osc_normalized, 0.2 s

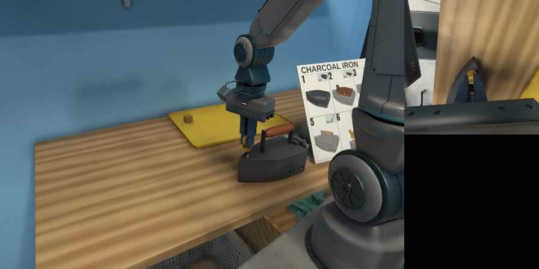R 370 -39 127, -1 0 -100, 99 14 -1, 8. Base. Camera -49 436 467, 70 -55 -46, -62 -79 0

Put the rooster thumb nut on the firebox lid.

[0.008, -0.024, -0.033, 0.000, 0.000, 0.000, 1.00, 0.000, 0.000, 0.000]
